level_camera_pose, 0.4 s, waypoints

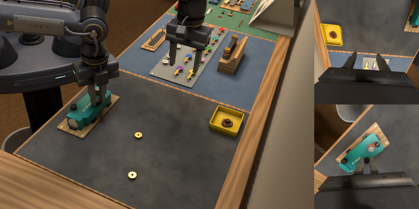R -125 587 695, 0 100 0, 86 0 50, 16. L 110 511 774, 0 100 0, -91 0 42, 60. Base. Camera 643, 4 65 76, 100 -7 0
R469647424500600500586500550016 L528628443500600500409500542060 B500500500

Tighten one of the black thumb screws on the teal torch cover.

R469647424500600500599500487009 B501500499
